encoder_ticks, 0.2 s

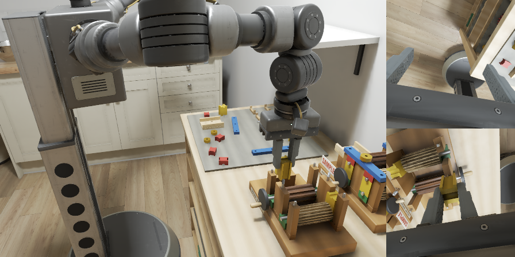R joints 131 71 -136 93 -83 13 28, 428 -590 201, 0 1 -100, -98 18 0, 23. L joints 118 34 -125 97 -69 21 149, 552 309 221, 0 0 -100, 0 -100 0, 110. Torso joints 742. Base. Camera 85 -1048 575, 25 85 -46, 95 -31 -5
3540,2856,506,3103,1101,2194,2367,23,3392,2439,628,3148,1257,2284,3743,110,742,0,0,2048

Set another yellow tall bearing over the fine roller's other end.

3520,2861,487,3031,1120,2184,2263,0,3392,2439,628,3147,1257,2284,3742,110,742,0,0,2048
